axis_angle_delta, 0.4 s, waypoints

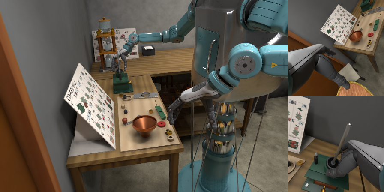R 487 -479 133, 8 42 -91, 98 -17 0, 39, tips 15 9 125, 15 82 126, 6 43 66. L 309 350 241, 0 0 -100, -86 50 0, 96, tips 15 12 123, 21 -106 124, 4 -106 125. Base. Camera 512 821 588, -12 -88 -46, -99 16 -5

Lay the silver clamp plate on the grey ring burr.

right position: -0.7 -2.0 2.6; rotation: 0.77 0.23 0.60 0.7; gripper: 5.2; thumb: 0.0 -0.8 0.0; index: 0.0 1.1 0.0; middle: 0.0 0.1 0.8
left position: 0.0 0.0 0.0
base: 0.0 -0.1 0.0
